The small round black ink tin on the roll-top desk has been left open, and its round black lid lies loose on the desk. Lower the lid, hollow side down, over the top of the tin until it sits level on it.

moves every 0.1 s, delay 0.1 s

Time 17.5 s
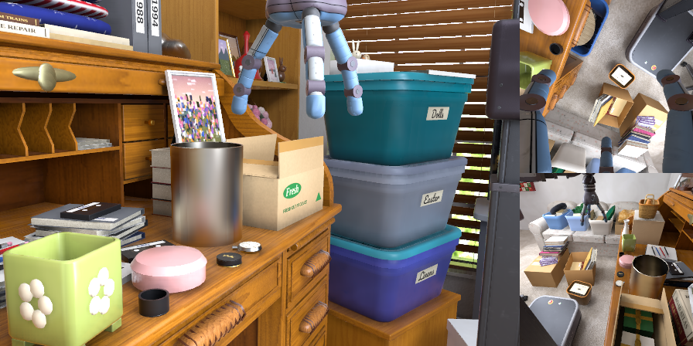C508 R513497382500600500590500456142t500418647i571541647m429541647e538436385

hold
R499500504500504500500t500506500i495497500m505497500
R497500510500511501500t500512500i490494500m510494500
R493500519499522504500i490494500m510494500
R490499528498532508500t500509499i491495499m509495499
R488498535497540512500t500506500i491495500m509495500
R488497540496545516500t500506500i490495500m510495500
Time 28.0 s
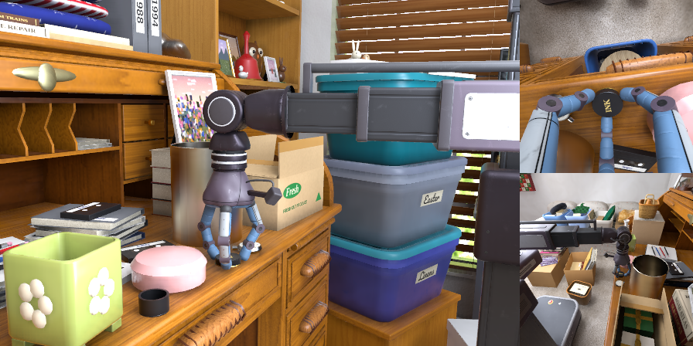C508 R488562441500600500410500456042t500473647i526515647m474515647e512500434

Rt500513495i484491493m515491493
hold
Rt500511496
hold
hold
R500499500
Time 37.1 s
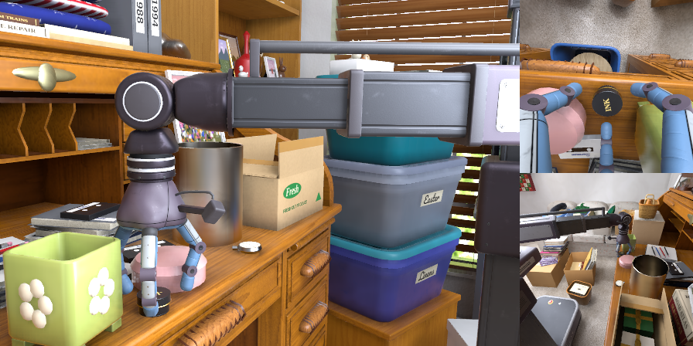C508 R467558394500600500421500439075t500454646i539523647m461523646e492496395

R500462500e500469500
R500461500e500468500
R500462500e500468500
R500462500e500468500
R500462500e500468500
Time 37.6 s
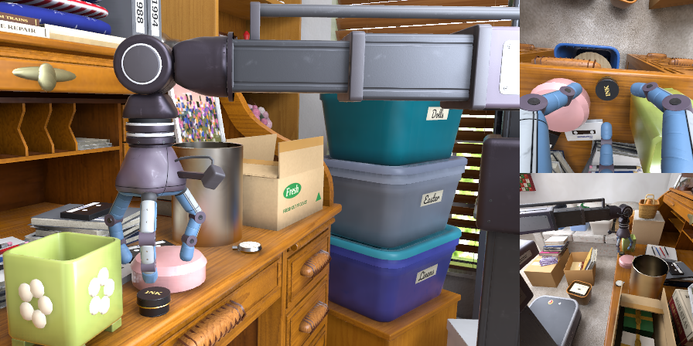C508 R467548394500600500421500439075t500454646i540523647m461523646e492485395

R500461500e500468500
R500462500e500468500
R500462500e500468500
R500466500e500468500
R500472500e500472500
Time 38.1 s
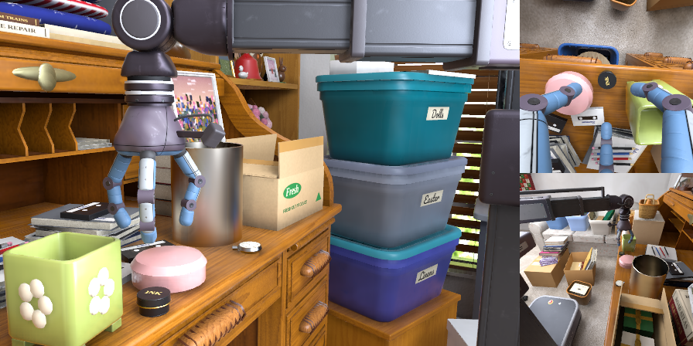C508 R467534395500600500421500439076t500454646i540523647m461523646e492472395

R500481500e500481500
hold
hold
hold
hold
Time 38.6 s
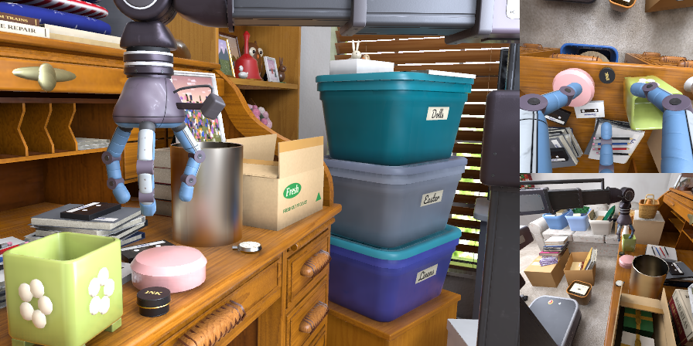C508 R467527395500600500421500439076t500454646i540523647m461523646e492465395

hold
hold
hold
hold
hold
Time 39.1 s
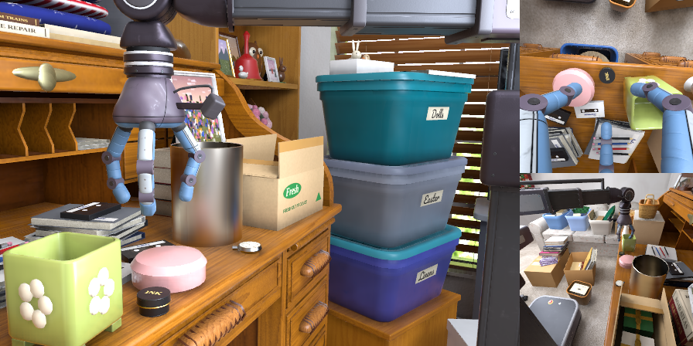C508 R467527395500600500421500439076t500454646i540523647m461523646e492465395

hold
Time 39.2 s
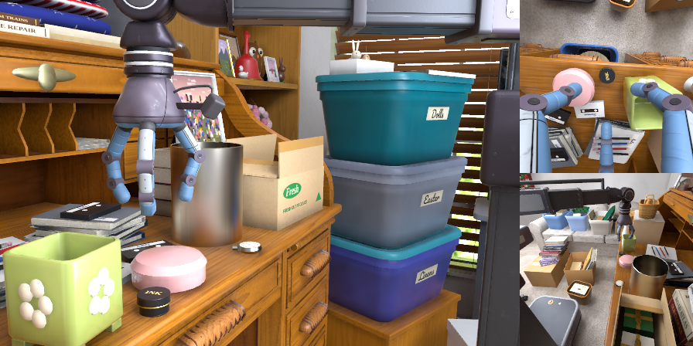C508 R467527395500600500421500439076t500454646i540523647m461523646e492465395

hold
hold
hold
hold
hold
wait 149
done
